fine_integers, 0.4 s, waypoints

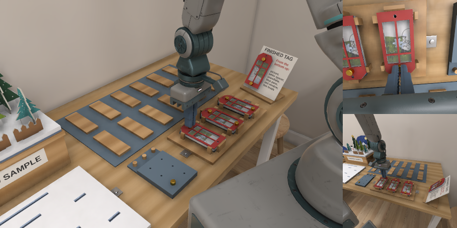R 440 35 44, -2 0 -100, -34 94 0, 3. Base. Camera -57 378 496, 71 -40 -58, -49 -87 1
44043,3548,4390,5385,-30793,-11,294,0,0,0

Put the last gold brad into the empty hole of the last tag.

44095,3543,4702,5454,-30811,-1,646,6,0,3
